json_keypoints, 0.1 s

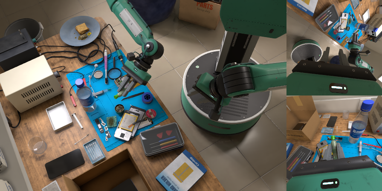R 563 -478 144, 72 -43 -54, -49 -87 5, 18. L 612 -191 300, -17 -47 -87, -19 -85 49, 32. Camera 1106 -203 1130, -48 -17 -86, -25 97 -5
{"right": {"points": [476.8, -425.7, 208.3, 572.6, -461.3, 142.7, 554.2, -494.2, 144.5]}, "left": {"points": [632.2, -135.6, 404.6, 607.1, -213.4, 313.1, 616.9, -169.6, 287.7]}}

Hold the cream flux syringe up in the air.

{"right": {"points": [462.5, -414.2, 195.0, 572.1, -440.5, 152.6, 567.5, -459.5, 157.1]}, "left": {"points": [645.6, -150.0, 376.4, 614.6, -240.0, 298.9, 626.1, -201.4, 266.7]}}
